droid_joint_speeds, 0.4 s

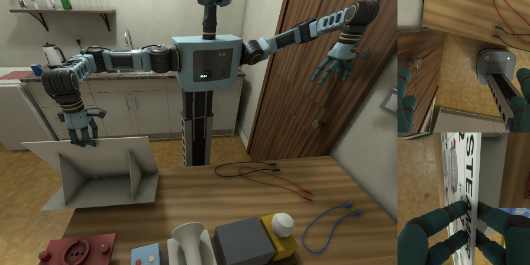R joints 88 107 -84 103 91 -94 9, 319 -555 277, 0 0 -100, 98 -22 0, 0, tips 19 -2 130, 19 12 131, -19 11 130, -19 -2 126. L joints 155 69 -133 99 112 -106 114, 413 389 439, 0 0 -100, 0 -100 0, 112, tips 19 66 131, 19 -66 131, -19 -66 131, -19 66 131. Torso joints 841. Base. Camera 904 -349 697, -75 27 -61, 33 94 2

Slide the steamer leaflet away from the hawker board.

[-0.08, -0.32, -0.04, -0.35, -0.03, 0.11, -0.04, 1.00, 0.000, 0.000, 0.000, 0.000, 0.000, 0.000, 0.000, 0.000, 0.000, 0.000, -0.018, 0.020, 0.00, 0.00, 0.00, 0.01, 0.00, 0.00, 0.00, 0.00, 0.000, 0.000, 0.000, 0.000, 0.000, 0.000, 0.000, 0.000, 0.000, 0.000, 0.000, 0.000, 0.000, 0.000, 0.000, 0.000]
